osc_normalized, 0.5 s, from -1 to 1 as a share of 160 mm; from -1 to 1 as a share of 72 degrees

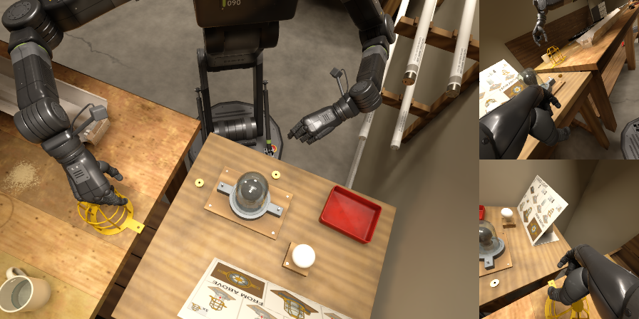R 505 -375 212, -6 30 -95, 99 17 -1, 28, tips 15 17 124, 15 76 126, 7 43 74, -10 41 66, -21 39 59. L 346 121 59, -5 -35 -94, -36 88 -31, 27, tips 15 -18 124, 16 -76 125, 6 -44 74, -10 -40 66, -22 -39 60. Base. Camera 789 -173 947, -39 10 -91, 16 99 4

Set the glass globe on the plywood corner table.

[0.040, 0.726, -0.018, 0.028, 0.017, 0.248, 0.42, 0.000, 0.000, 0.000, 0.000, 0.000, 0.000, 0.000, 0.000, 0.000, 0.000, 0.000, 0.000, 0.000, 0.000, 0.000, 0.000, 0.000, 0.000, 0.000, 0.000, 0.000, 0.43, 0.000, 0.000, 0.000, 0.000, 0.000, 0.000, 0.000, 0.000, 0.000, 0.000, 0.000, 0.000, 0.000, 0.000, 0.000, 0.000, 0.000, 0.000]
